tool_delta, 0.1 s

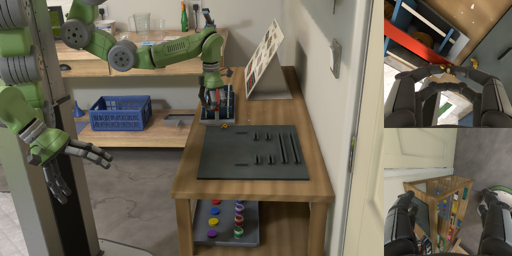R -292 511 848, 60 80 -2, -80 60 -1, 126, tips 18 -74 147, 18 74 147, -18 74 147, -18 -74 147. L 40 578 1403, -1 100 0, 46 1 -89, 9, tips 18 13 130, 18 -13 130, -18 -5 128, -18 5 129. Base. Camera 640, -3 42 91, 100 6 0

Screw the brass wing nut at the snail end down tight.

R500500500i500500500 L502493500499500551491t501491495i500515491m500512492r500488492 B500500500
